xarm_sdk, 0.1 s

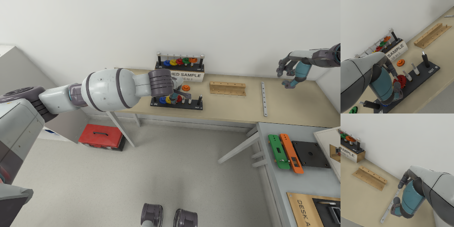R 684 -397 196, 0 0 -100, 100 5 0, 18, tips 24 31 134, 25 85 136, 9 54 93. L 646 46 54, 8 -4 -100, -99 14 -8, 9, tips 24 -37 133, 26 -77 136, 9 -56 79. Base. Camera 206 10 576, 53 8 -84, 15 -99 0
right.set_servo_cartesian([684.0, -397.0, 196.4, -180.0, -0.2, 92.7])
right.set_gripper_position(129)
right.move_thumb(24.4, 31.2, 133.6)
right.move_index(25.3, 85.2, 135.7)
right.move_middle(9.0, 54.2, 92.7)
left.set_servo_cartesian([645.8, 45.8, 54.3, -175.3, -1.4, -98.1])
left.set_gripper_position(65)
left.move_thumb(24.1, -36.6, 133.3)
left.move_index(26.2, -76.5, 136.0)
left.move_middle(8.8, -55.5, 78.5)
base.move(0.0, 0.0, 0.0)

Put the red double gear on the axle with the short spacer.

right.set_servo_cartesian([683.6, -396.9, 196.9, -180.0, -0.2, 92.7])
right.set_gripper_position(127)
right.move_thumb(24.4, 31.3, 133.6)
right.move_index(25.3, 85.2, 135.6)
right.move_middle(9.0, 54.2, 92.2)
left.set_servo_cartesian([645.0, 44.7, 55.3, -175.3, -1.4, -95.6])
left.set_gripper_position(0)
left.move_thumb(25.3, -49.1, 127.8)
left.move_index(28.5, -64.8, 129.9)
left.move_middle(8.8, -55.5, 78.4)
base.move(0.1, -0.1, 0.0)
